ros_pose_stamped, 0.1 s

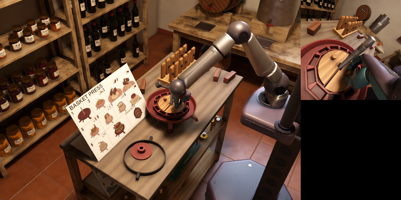R 448 258 89, 5 0 -100, 25 -97 1, 24, tips 15 27 124, 24 65 125, 6 67 125, -10 41 61, -22 40 54. Base. Camera -141 1279 1119, 46 -61 -65, -80 -60 0
pose: {position: {x: 0.4475, y: 0.2576, z: 0.0893}, orientation: {x: 0.992, y: 0.126, z: 0.024, w: 0.003}}
gripper: {position: 0.0239}
thumb: {thumb_x: 0.0153, thumb_y: 0.0273, thumb_z: 0.1238}
index: {index_x: 0.0239, index_y: 0.0654, index_z: 0.1251}
middle: {middle_x: 0.0059, middle_y: 0.0671, middle_z: 0.1247}
ring: {ring_x: -0.0102, ring_y: 0.0412, ring_z: 0.0606}
little: {little_x: -0.0220, little_y: 0.0403, little_z: 0.0543}
base: {forward: 0.0000, left: 0.0000, turn_left: 0.000}

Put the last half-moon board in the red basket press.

pose: {position: {x: 0.4467, y: 0.2575, z: 0.1004}, orientation: {x: 0.992, y: 0.127, z: 0.024, w: 0.003}}
gripper: {position: 0.0279}
thumb: {thumb_x: 0.0153, thumb_y: 0.0251, thumb_z: 0.1241}
index: {index_x: 0.0238, index_y: 0.0657, index_z: 0.1251}
middle: {middle_x: 0.0069, middle_y: 0.0691, middle_z: 0.1257}
ring: {ring_x: -0.0102, ring_y: 0.0391, ring_z: 0.0646}
little: {little_x: -0.0220, little_y: 0.0403, little_z: 0.0573}
base: {forward: -0.0001, left: 0.0001, turn_left: 0.000}
